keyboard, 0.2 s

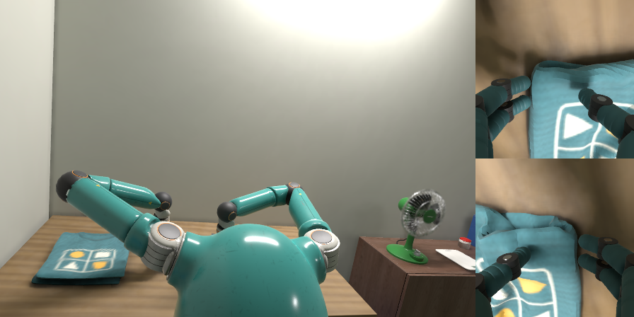R 18 614 1050, 1 99 15, -12 15 -98, 50, tips 0 -34 145, 12 33 146, -12 33 146. L -216 619 1077, 2 99 15, 12 -15 98, 50, tips 0 34 145, 12 -33 147, -12 -33 146. Base. Camera 669, 3 18 98, 99 -14 0

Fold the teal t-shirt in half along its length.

R> d2 r15 w4 L> r11 w1 x1
